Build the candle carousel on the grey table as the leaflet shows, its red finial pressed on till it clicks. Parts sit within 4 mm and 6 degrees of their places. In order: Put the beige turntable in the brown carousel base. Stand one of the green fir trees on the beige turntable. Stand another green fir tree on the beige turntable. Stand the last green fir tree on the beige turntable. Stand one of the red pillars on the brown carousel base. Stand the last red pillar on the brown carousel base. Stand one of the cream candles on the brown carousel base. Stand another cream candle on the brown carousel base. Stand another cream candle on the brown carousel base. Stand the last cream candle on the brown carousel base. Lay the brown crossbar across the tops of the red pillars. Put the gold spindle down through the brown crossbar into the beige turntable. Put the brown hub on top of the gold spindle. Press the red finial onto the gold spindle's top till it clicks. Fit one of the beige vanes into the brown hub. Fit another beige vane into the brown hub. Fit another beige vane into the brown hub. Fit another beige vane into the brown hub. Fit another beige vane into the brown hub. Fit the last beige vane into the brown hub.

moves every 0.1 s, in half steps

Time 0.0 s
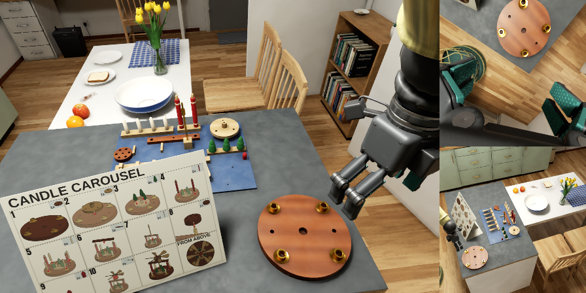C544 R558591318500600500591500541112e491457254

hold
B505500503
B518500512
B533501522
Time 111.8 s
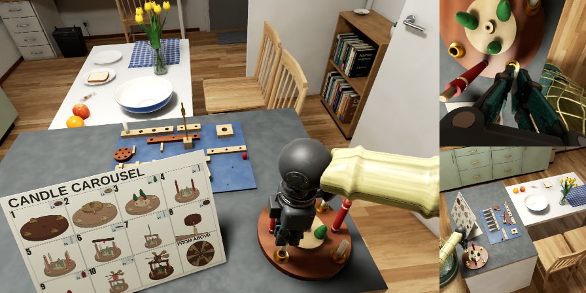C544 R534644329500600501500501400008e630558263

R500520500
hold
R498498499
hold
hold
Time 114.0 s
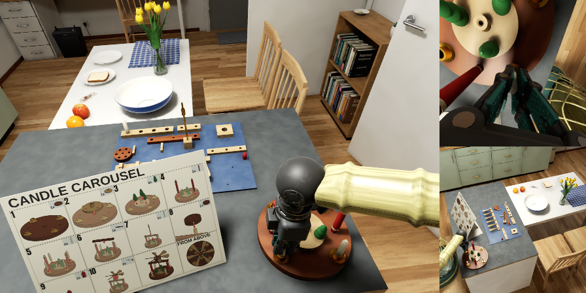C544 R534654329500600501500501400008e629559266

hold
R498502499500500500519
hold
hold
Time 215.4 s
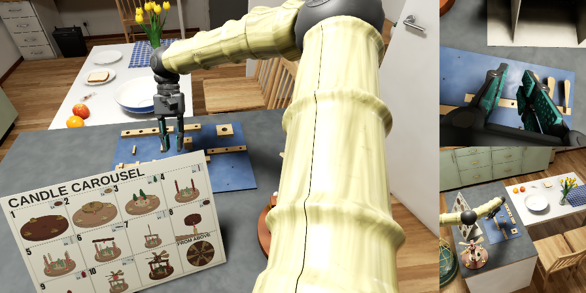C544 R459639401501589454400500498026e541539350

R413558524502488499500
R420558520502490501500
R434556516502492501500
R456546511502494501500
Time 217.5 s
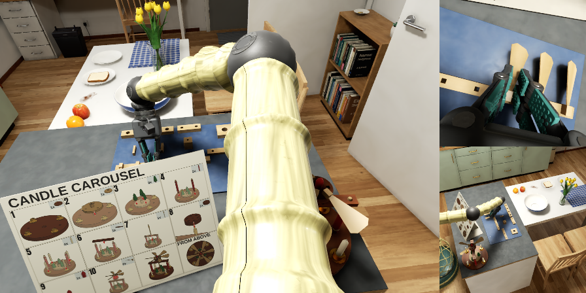C544 R441662406505589455401500489012e517558358

hold
hold
R500500500500500500497
hold
hold
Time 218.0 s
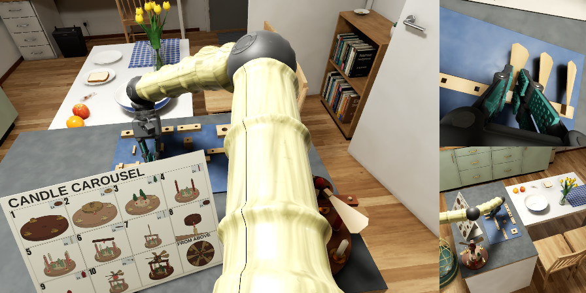C544 R441662406505589455401500489011e517558358

R498480499
R500456500
R502432499
R505416495500496500500
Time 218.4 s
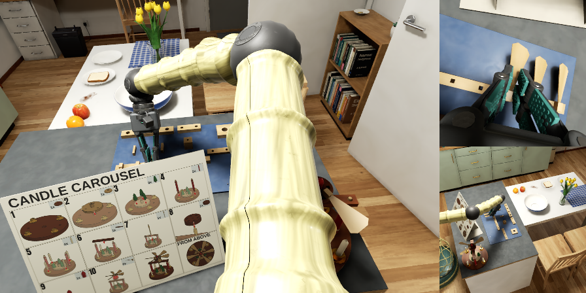C544 R441653405505589455401501489011e518552357

R519406491500486500500
R538404483498476499500
R556410476498466499500
R568420470498458499500
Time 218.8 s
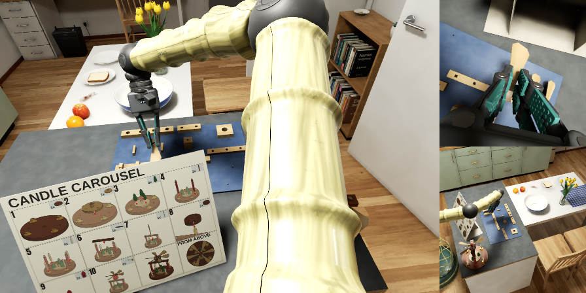C544 R449633402513589457404500472011e526539354

R577430467498452499500
R582438464496450499500
R587444461496446499500
R589450460498446499500
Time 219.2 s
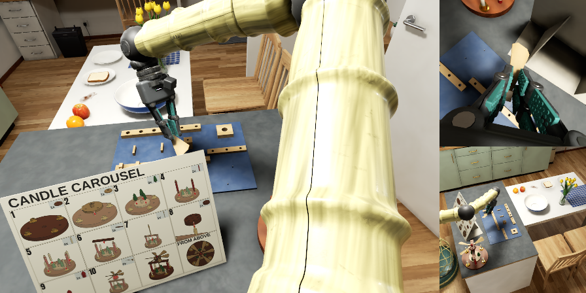C544 R464621395526589462417500444011e540527347

R594454459499444498500
R594458459497442497500
R596462459497440497500
R596466459499440498500
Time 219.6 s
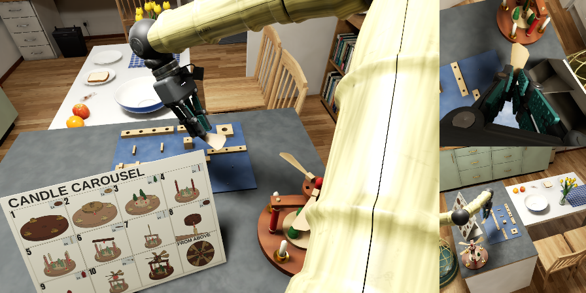C544 R484611386541588476449500414011e557518337

R596470457499440498500
R596472457499440498500e601490432
R598476458499440498500
R598478458499440498500
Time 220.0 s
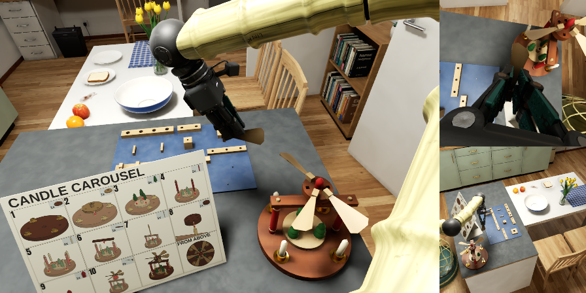C544 R508604376548588500497501400011e579515321

R596482457499440498500
R594484457499440498500
R589488460499444498500
R583492462501448498500e608564388
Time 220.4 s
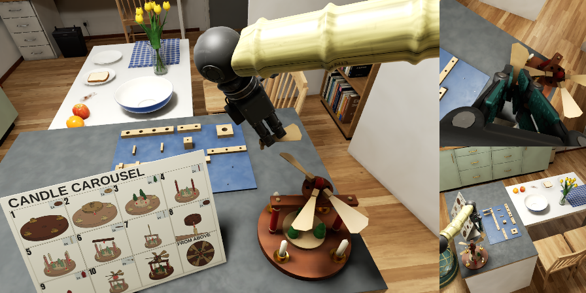C544 R529600366545587521541500409011e604520298

R573498466500452500500e598574389
R566502470500458500500
R561502473501460498500e569574396
R557508474501462498500
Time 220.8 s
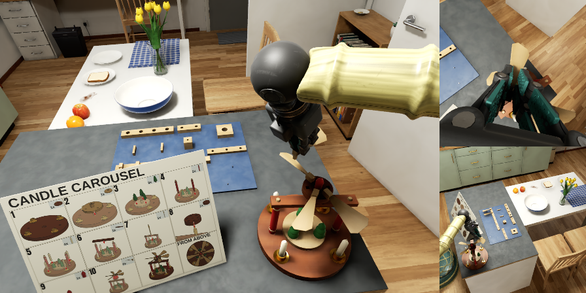C544 R544600360536586535570501428011e623537273

R552516475501464498500
R550522476501466498500
R538528483501476498500
R520528489500486500500
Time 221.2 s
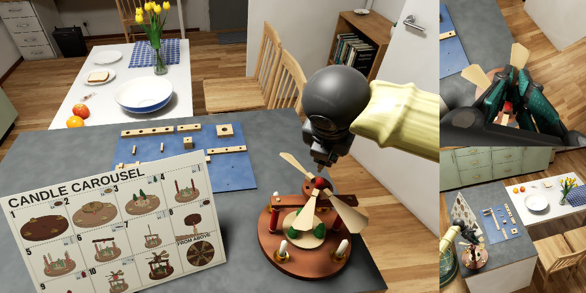C544 R555605354527586543585500447011e632560254

R505518495
hold
R496498499501500498500
hold
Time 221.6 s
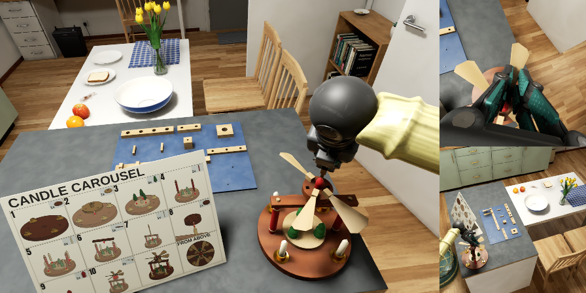C544 R556607354526586544586500449011e633563251

R500500500
R500504500
R498508499500498500500
R496508499
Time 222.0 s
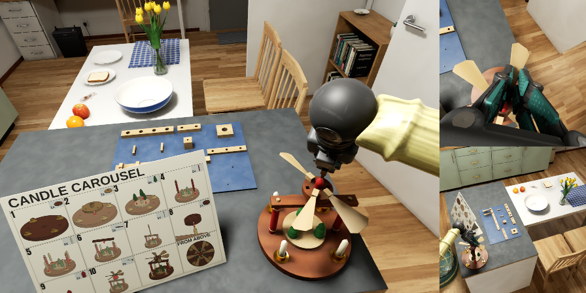C544 R556608354526586544586500450011e633564251

R496508499
R498508499
R500510500
R500510500
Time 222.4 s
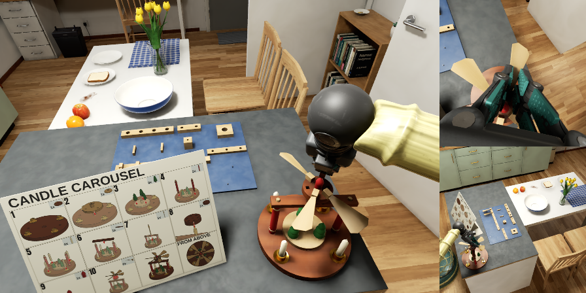C544 R556610354526586544587500450011e633564251

R498510499
R498508501498500501500
R499510502
R499510502498500501500
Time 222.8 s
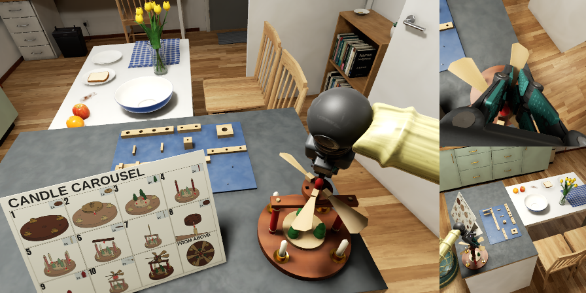C544 R556613354525587543587500450011e633564251

R499510502498498501500
R499506502498498501500
hold
hold
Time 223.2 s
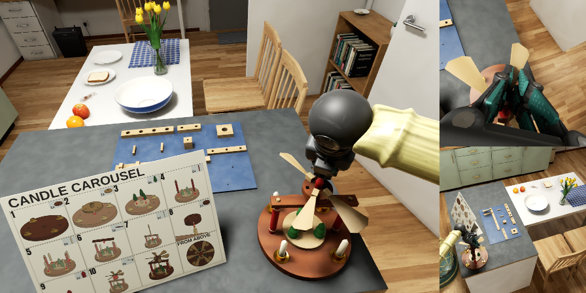C544 R556614355524588542587500451011e633564251

hold
R499500498500500500509
hold
hold
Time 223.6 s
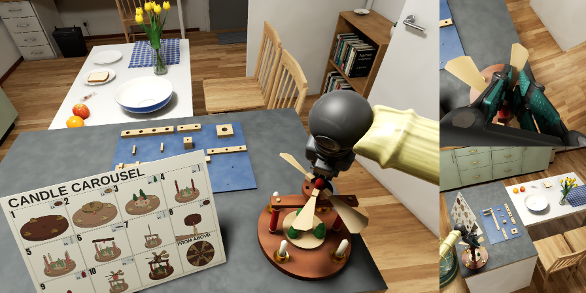C544 R556614354524588542587500451020e633565251

hold
hold
hold
hold
hold
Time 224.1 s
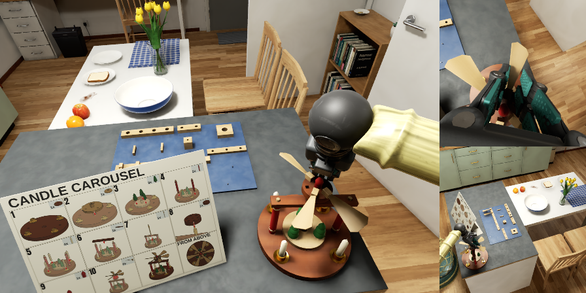C544 R556614354524588542587500451020e633565251

R498476501
R493454504500504500500
R476454519500516500500
R458464532500526500505e469400585
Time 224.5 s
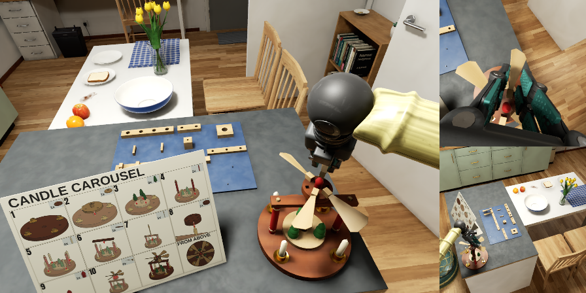C544 R554607356525588541584501446020e632557256

R447476544498532499500e456392604
R440488546498536499500e443398613
R439494544500538500500e430410616
R436500545500542500500e422418616
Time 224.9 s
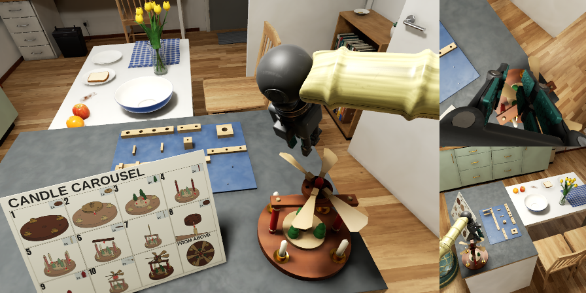C544 R542604366535588532567500426025e620535280

R432506546500544500500e411428615
R425508550500546500500e403442615
R416512550500548500500e395456615
R412516549500552500500e387468613
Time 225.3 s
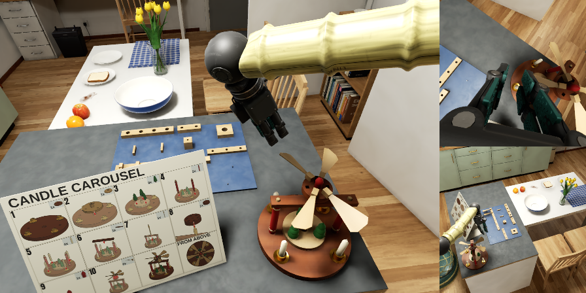C544 R526606377544588518537500407025e598522306

R409520548502554501500e385480604
R405522547502556501500e385494598
R403524545500556500500e392506587
R402526540502554501500
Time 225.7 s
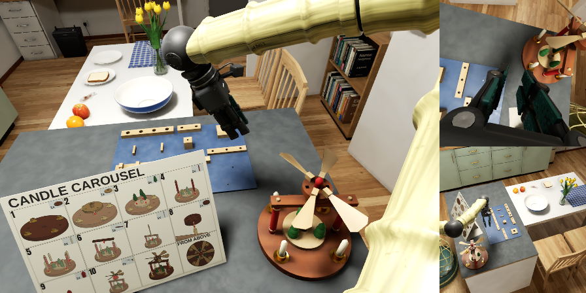C544 R505611387548588498495500400025e573520328

R401528538502554501500
R402530534502554501500
R401532532502554501500
R399536529501554502500
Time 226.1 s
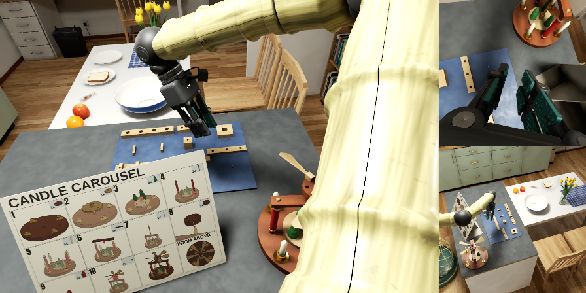C544 R483618395543588479455500411025e550525343

R400538525501554502500
R401540521502552501500
R400542519502552501500
R402544517502550501500
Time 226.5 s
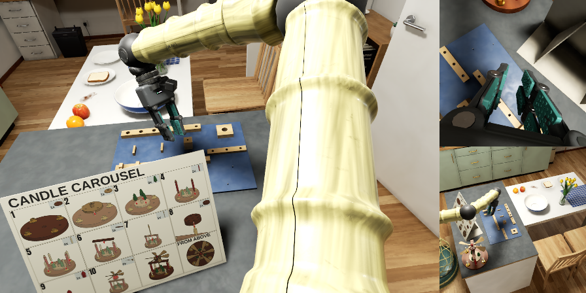C544 R461627400530588464423500436025e532534351

R403548514504550501500e438552525
R406554512504548501500
R411560509502546501500
R415564506502542501500e455564515
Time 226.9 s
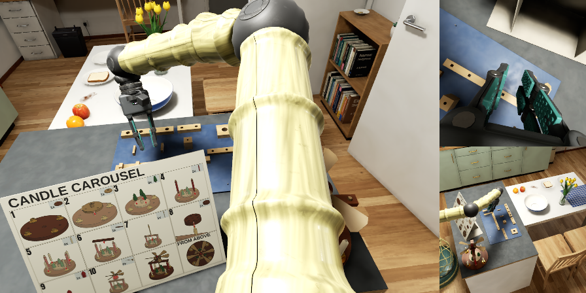C544 R440638403516588456405501468025e517546356

R429568504501536502500e468566512
R450566503503526503500
R475554502504516501500
R490536499
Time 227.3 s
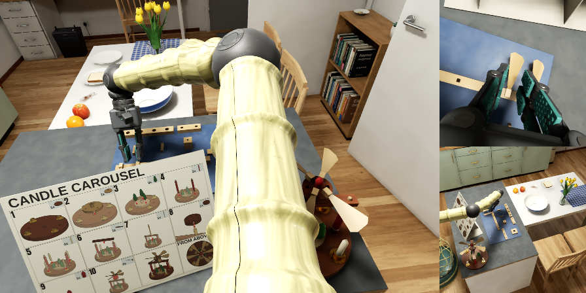C544 R427652404506589455401501488025e510557358

R498518499502502501500
R502504501
hold
hold
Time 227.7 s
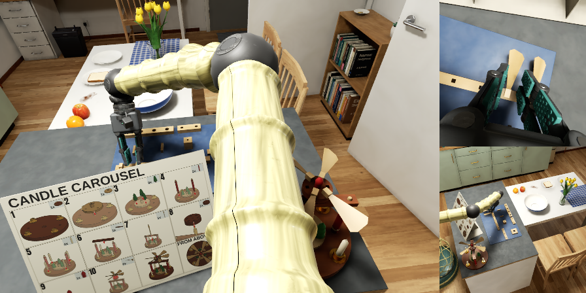C544 R427654404506589455401501489025e510559359

hold
R500518500
R500534500
R500536500
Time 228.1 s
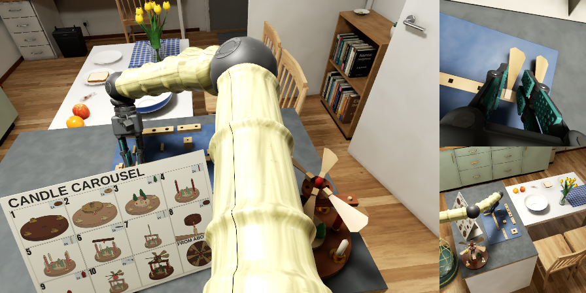C544 R427657404506589455401501489025e509561359

R500528500
hold
hold
R500500500500500500484
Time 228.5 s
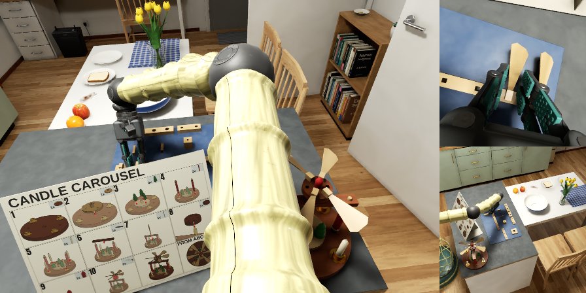C544 R427662404506589455401501489025e508563359

hold
hold
hold
hold
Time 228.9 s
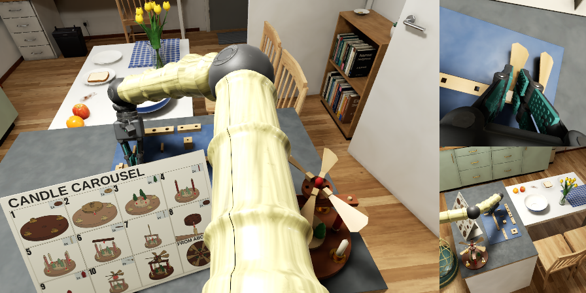C544 R427662404506589455401501489011e508563359

R498498499500500500497
hold
hold
R500480500
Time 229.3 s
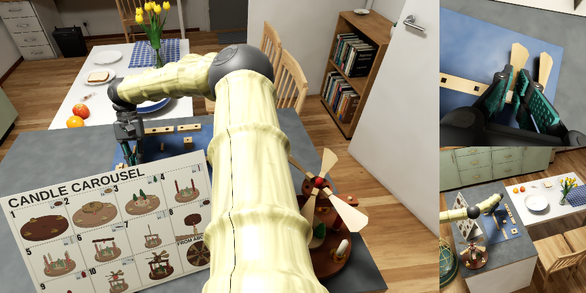C544 R427661404506589455401501489011e508563359

R500456500
R504432499
R513418497500496500500
R536412497500490500500
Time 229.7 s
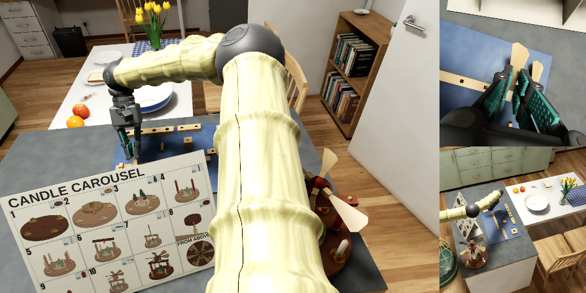C544 R429646404507589455401501487011e512555358

R558418493498484501500
R575426491498480501500
R584434489498476499500
R588442486499474498500
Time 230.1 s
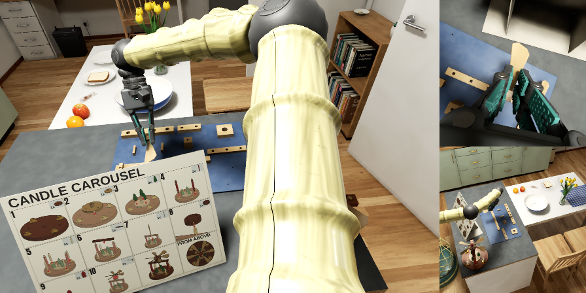C544 R446631402513589457404500471011e525543355

R589446484498474499500
R592450481498474499500
R596452480496474499500
R597456476497472497500
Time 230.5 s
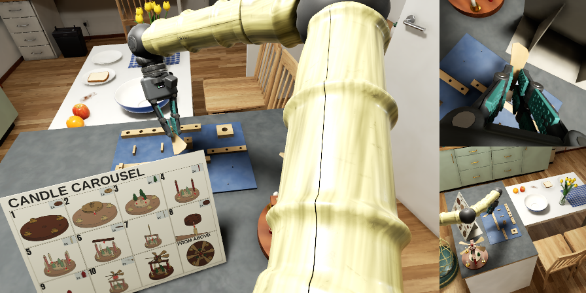C544 R466620397522589459412500453011e541534349

R596458474499472498500
R595460471499472498500
R595462469499470498500
R596464467498470499500
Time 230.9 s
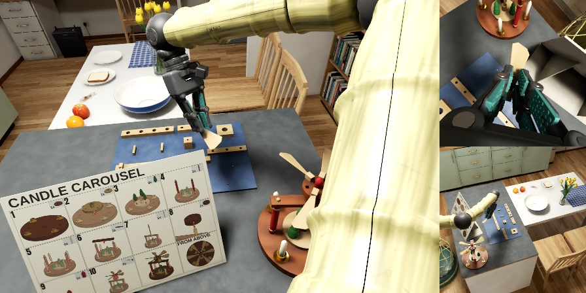C544 R487611391531589465424501435011e557527341

R594466465496470499500e579484453
R593468461497470497500e570470448
R594472459499470498500e563454440
R592472456499470498500e569464436
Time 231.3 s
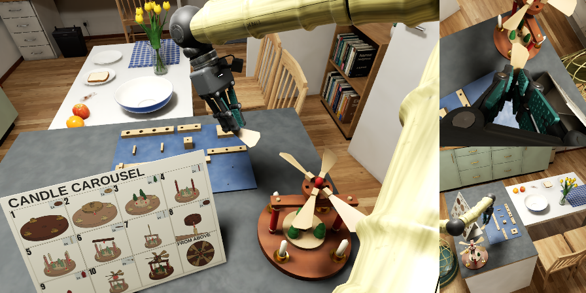C544 R507604382539588472440501420011e573520329

R591474452499470498500e574478433
R592476450499470498500e568466425
R592478450499470498500e567472420
R587482445499470498500e577496419
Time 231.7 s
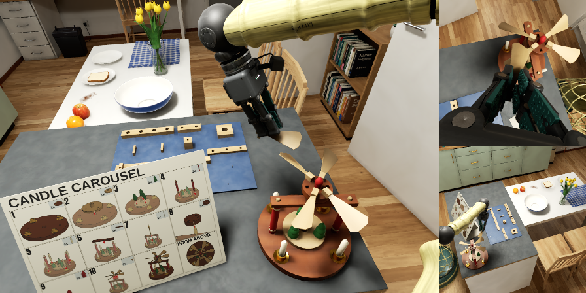C544 R525600373544587481458502409011e589514312

R586486442498470499500
R588490441498470499500
R589496439499470498500
R583504437499472498500
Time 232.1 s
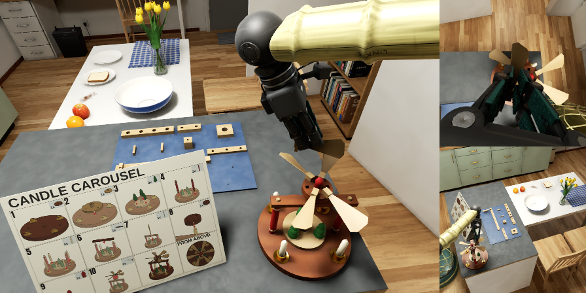C544 R547598358548587492482502402011e608520292

R577510436499472498500
R567526443499476498500e562552413
R552538452499480498500e546544429
R531540471499488498500
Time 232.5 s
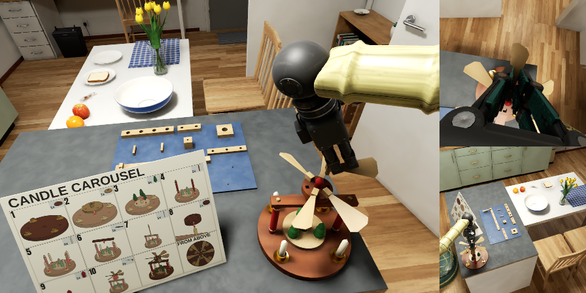C544 R560604346550587500499501400011e622532273

R512534487
R503520497
R500506500500498500500
hold
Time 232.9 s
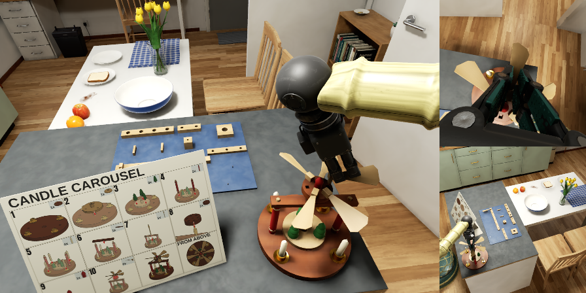C544 R561608346550587501500501400011e624535271

hold
R498500499
R498504499
R498508499501498502500
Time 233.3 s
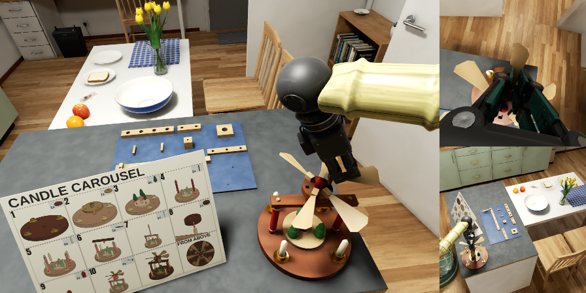C544 R561608346550587501500501400011e624535271

R498510499
R499508498
R498508499
R498510501
